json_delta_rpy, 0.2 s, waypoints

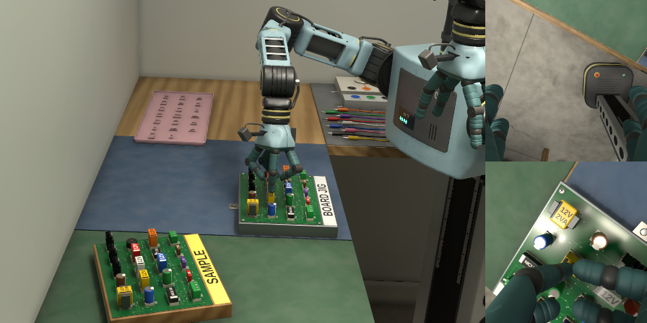R 496 1 81, 12 24 -96, 17 -96 -21, 0, tips 2 0 132, 19 13 106, -19 13 105, -19 -13 106. L 402 402 356, 0 0 -100, 0 -100 0, 112, tips 19 66 131, 19 -66 131, -19 -66 131, -19 66 131. Base. Camera 1200 1218 755, -42 -81 -40, -90 44 5

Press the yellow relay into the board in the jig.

{"right": {"position": {"x": -3.7, "y": -9.0, "z": -12.4}, "rotation": {"roll": -0.2, "pitch": 0.3, "yaw": 0.1}, "thumb": {"thumb_x": -0.8, "thumb_y": 0.2, "thumb_z": 0.7}, "index": {"index_x": 0.0, "index_y": 0.3, "index_z": 0.3}, "middle": {"middle_x": 0.0, "middle_y": 0.1, "middle_z": -0.1}, "ring": {"ring_x": 0.0, "ring_y": 0.5, "ring_z": -0.7}}, "left": {"position": {"x": 0.1, "y": 0.5, "z": -0.6}}, "base": {"forward": -0.2, "left": 0.0, "turn_left": 0.0}}
